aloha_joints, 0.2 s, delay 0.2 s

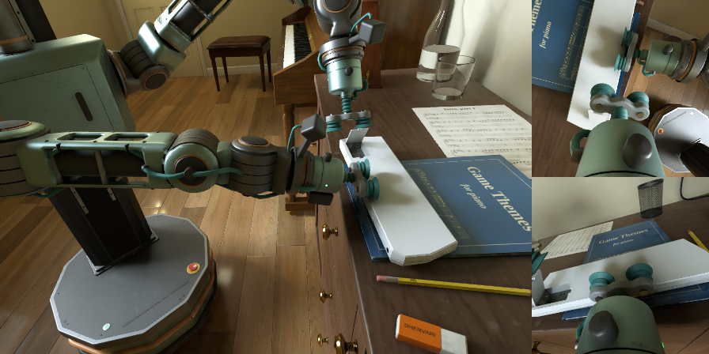R joints 91 -24 78 31 9 3 103, 722 311 505, 63 74 -24, 76 -65 -1, 40. L joints 142 40 32 86 38 -35 103, 644 343 552, 40 -29 -87, -64 -77 -4, 40. Torso joints 429. Camera 894 -29 782, -64 49 -59, 65 75 -8
[2.476, 0.693, 0.560, 1.494, 0.657, -0.612, 1.805, 1.00, 1.584, -0.412, 1.358, 0.540, 0.156, 0.045, 1.793, 1.00, 0.429]

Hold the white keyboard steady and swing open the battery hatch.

[2.447, 0.599, 0.493, 1.435, 0.730, -0.694, 1.767, 1.00, 1.544, -0.447, 1.336, 0.462, 0.140, 0.006, 1.775, 1.00, 0.428]
